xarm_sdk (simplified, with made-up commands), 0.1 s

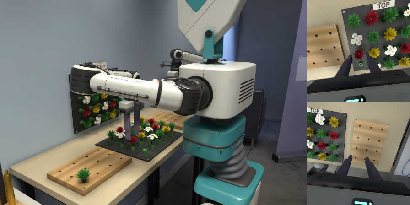R 409 -283 170, 1 0 -100, 10 -99 0, 53. L 376 130 85, 0 0 -100, 9 -100 0, 53. Base. Camera -281 837 489, 58 -77 -25, -80 -60 0
right.set_servo_cartesian([409.2, -283.0, 169.7, -179.8, -0.3, 5.9])
right.set_gripper_position(349)
left.set_servo_cartesian([376.2, 130.1, 85.4, 180.0, 0.0, 5.3])
left.set_gripper_position(349)
base.move(0.0, 0.0, 0.0)

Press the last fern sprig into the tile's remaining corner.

right.set_servo_cartesian([409.3, -282.7, 169.8, -179.8, -0.3, 5.9])
left.set_servo_cartesian([374.0, 145.1, 107.4, 180.0, 0.1, 5.4])
